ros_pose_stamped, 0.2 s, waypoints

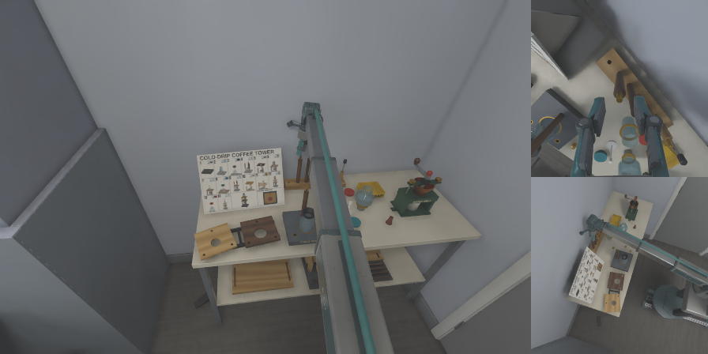R 1044 -142 242, 6 8 -99, 77 -64 0, 39. Camera 40 160 921, 76 -9 -64, -11 -99 0
pose: {position: {x: 1.0438, y: -0.1415, z: 0.2422}, orientation: {x: -0.905, y: -0.422, z: -0.046, w: 0.023}}
gripper: {position: 0.0387}

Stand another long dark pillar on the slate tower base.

pose: {position: {x: 1.0438, y: -0.1405, z: 0.2174}, orientation: {x: -0.905, y: -0.422, z: -0.047, w: 0.023}}
